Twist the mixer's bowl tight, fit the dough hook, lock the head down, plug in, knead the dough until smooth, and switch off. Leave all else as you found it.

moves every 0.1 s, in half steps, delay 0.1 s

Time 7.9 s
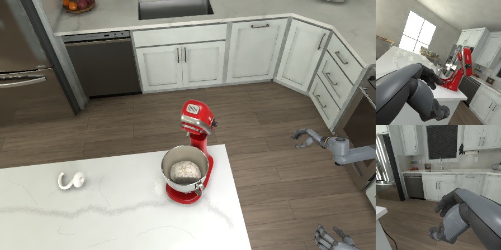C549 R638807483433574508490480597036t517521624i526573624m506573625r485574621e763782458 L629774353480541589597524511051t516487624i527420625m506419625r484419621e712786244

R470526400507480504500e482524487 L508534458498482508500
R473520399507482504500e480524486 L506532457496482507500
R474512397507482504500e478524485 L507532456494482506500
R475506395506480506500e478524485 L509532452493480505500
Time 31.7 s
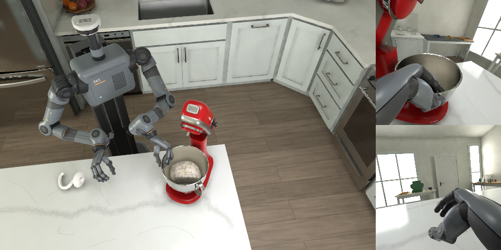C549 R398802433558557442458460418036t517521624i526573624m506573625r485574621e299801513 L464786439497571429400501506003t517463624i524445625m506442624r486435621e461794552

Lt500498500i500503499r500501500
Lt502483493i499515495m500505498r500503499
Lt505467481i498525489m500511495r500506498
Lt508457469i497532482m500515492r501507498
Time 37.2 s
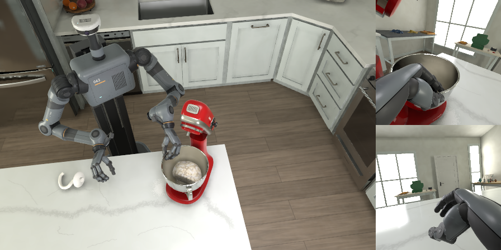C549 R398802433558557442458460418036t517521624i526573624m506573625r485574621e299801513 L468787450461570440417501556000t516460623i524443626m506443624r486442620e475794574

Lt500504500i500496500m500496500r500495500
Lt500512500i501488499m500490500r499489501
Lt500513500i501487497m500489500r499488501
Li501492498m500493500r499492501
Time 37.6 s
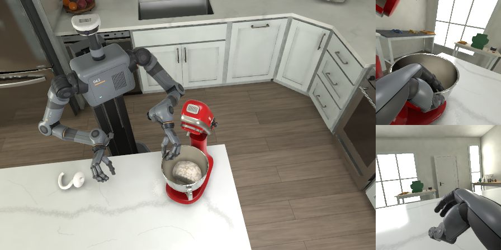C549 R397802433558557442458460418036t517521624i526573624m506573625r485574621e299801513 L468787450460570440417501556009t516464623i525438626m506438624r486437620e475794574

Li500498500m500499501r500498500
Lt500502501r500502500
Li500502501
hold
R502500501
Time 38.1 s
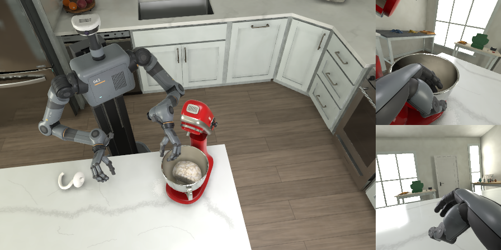C549 R397802433558557442458460418036t517521624i526573624m506573625r485574621e299801513 L468787450460570440417501556026t516475624i525431625m506432625r485431621e475794574

hold
hold
R480500495509502505500 L497484498503494499500m500499500
R457498494517502510500 L493468492503486499500t501506500i501494500m500494500r499494500
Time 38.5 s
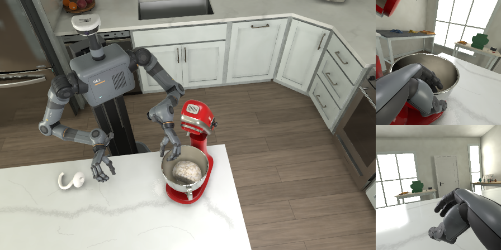C549 R397802433558558442458460418036t517521624i526573624m506573625r485574621e299801513 L468786450461570440417501556026t516474624i525432625m506432625r485432621e475794574

R443498495522502515500 L487458483501476498500t501512500i501489500m500488500r499489500
R437498494525504517500e467476497 L486454480497468498500t500516500i502484500m500484500r499485500
R434498494527504518500e467474493 L490458490488468493500t500518500i502483500m500482500r498483500
R436498495527504518500e469474494 L499466502480470486500t500518499i502482499m500482499r498482500
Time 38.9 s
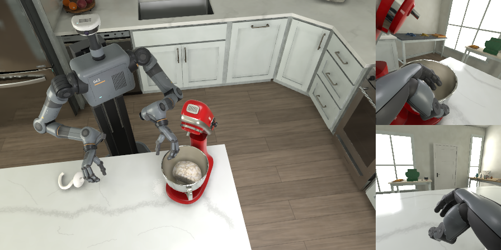C549 R385802432549573452460470413036t517521624i526573624m506573625r485574621e293797514 L466777446474570433408503539052t517487624i527419625m506419625r484419621e472793565

R435498497528504519500e473474494 L504474514477474484500t500519499i502482499m500482499r498482500
R435496497528504519500e477474491 L506478517475478483500t500517498i502484499m500483500r499485500
R436498495527504518500e478478490 L508482518474478481500i501490499
R435500493527504518500e482478487 L509484517474480481500i500495499m500494500r499494500
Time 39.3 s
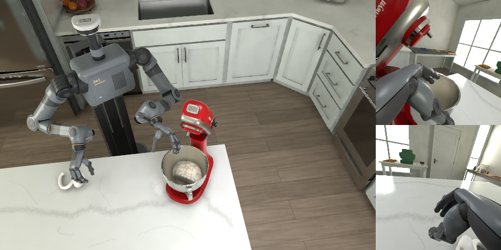C549 R370802432538587468461484409036t517521624i526573624m506573625r485574621e287791513 L468771449496559419404520519096t517510623i529396624m506396625r482397621e469795565

R435500493528504519500e492490493 L510486515473488482500
R434500494528504519500e488482489 L511492513471500483500t500501500
R433504496527504518500 L512502511474516485500
R434510494527504518500 L512506511479526488500
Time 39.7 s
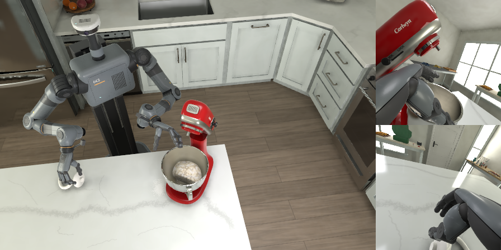C549 R355803431526596486460498408036t517521624i526573624m506573625r485574621e283787511 L470768451507541409407535509096t517513622i529394623m506393625r482393621e469797571

R435516493528504519500 L513508510481532489500e533486567
R435522493526504519500 L512510507482532487500
R438526492524504518500 L512510507482530487500
R444526493523504516500 L509508508483530490500
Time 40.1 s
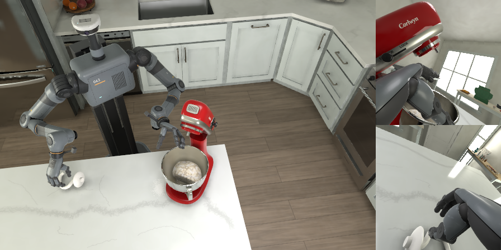C549 R341807430513599505457510410036t517521624i526573624m506573625r485574621e281784509 L472769453489528405414546523096t517513622i529394623m506393625r482393621e475796585

R455520495518502513500 L508506507486524492500
R465516496513502510500 L507506504491518495500e475518516
R481508496509502505500 L503504502495510497500
R494502499 L502502501
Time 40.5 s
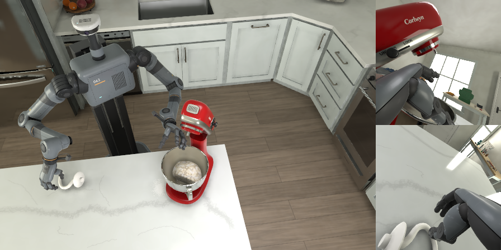C549 R331811429505598518454518413036t517521624i526573624m506573625r485574621e280782507 L473771454475521406421552533096t517513622i529394623m506393625r482393621e473797591

L500500500500500500500
hold
hold
hold
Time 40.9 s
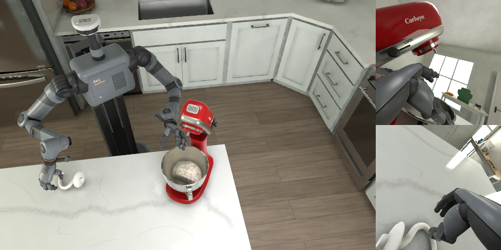C549 R331811429505598518454519413036t517521624i526573624m506573625r485574621e280782507 L473771454474521406422553533096t517513622i529394623m506393625r482393621e471798592

hold
R502524504499496497500
R502548508497492494500
R501560510496490491500e489502542
R501560510496488491500
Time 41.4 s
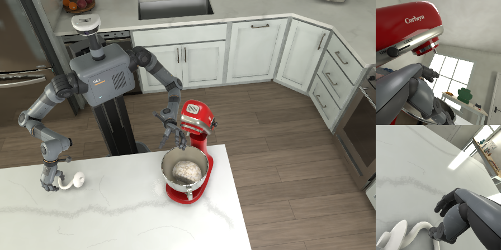C549 R332816430506598518457519412036t517521624i526573624m506573625r485574621e280783510 L473771454474521406422553533096t517513622i529394623m506393625r482393621e471798592

R501554510498490492500
R501540505499494495500
R502522504
hold
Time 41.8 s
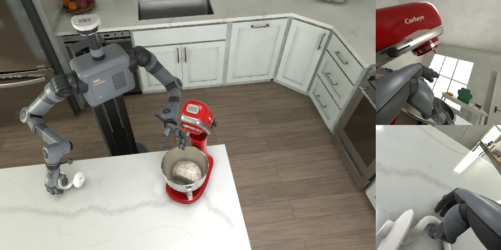C549 R332827432511598517464520409036t517521624i526573624m506573625r485574621e279783517 L473771454474521406422553533096t517513622i529394623m506393625r482393621e471798592

hold
hold
R500502500
R500506500
R500508500
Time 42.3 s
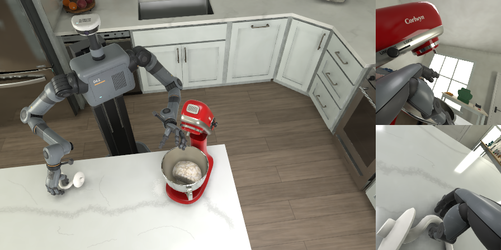C549 R332828432511598517464519409036t517521624i526573624m506573625r485574621e279784518 L473771454474521406422553533096t517513622i529394623m506393625r482393621e471798592

R501508503
R500500500
hold
R500500500
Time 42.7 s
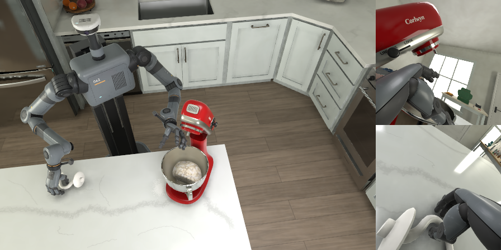C549 R332828432511598516464519409036t517521624i526573624m506573624r485574621e279784518 L473771454474521406422553533096t517513622i529394623m506393625r482393621e471798592

hold
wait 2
Rt500505500i500497500m500496500r500496500
Rt500506500i500496500m500495500r500495500
Rm500495500r500495500
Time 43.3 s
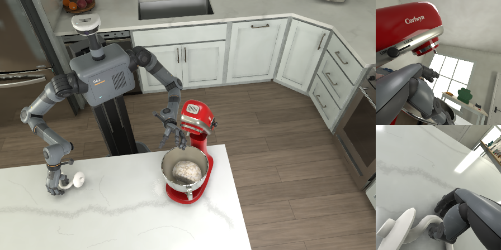C549 R332829432511598517464519409035t517522624i526573624m506572624r485573621e279784518 L473771454474521406422553533096t517513622i529394623m506393625r482393621e471798592

Rt500505500i500496500m500495500r500495500
Rt500504500i500496500m500495500r500495500
Rt500504500i500496500m500495500r500494500
Rt500504500i500496500m500495500r500494500
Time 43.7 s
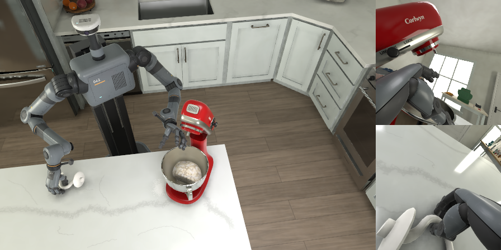C549 R332829432511598517464519409022t517528624i525567624m506566625r486566621e279784518 L473771454474521406422553533096t517513622i529394623m506393625r482393621e471798592

Rt500505500i500496500m500495500r501494500
Rt500500499i500496500m500500499r501494500
Rt500500499i500496500m500501499r501494500
Ri500496500r501494500
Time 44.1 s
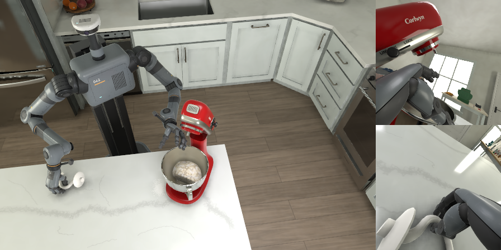C549 R332829432511598517464519409016t517530624i525563624m506562625r486559621e279784518 L473771454474521406422553533096t517513622i529394623m506393625r482393621e471798592

Ri500496500r500494500
Rt501509498i500497499m500498500r500502499
Rt502521493i499492496m500495498
Rt504532488i499486494m500492497
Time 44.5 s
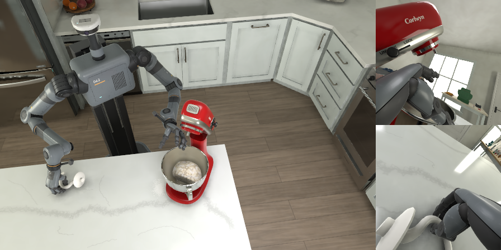C549 R332829432511598517464519409016t517529623i525559625m506563624r487554622e279784518 L473771454474521406422553533096t517513622i529394623m506393625r482393621e471798592

Rt504529488i499484493m500492497r500499499
Ri499482493m500491497r500496499
Rr500497499
Ri498481492m500490496r500497499
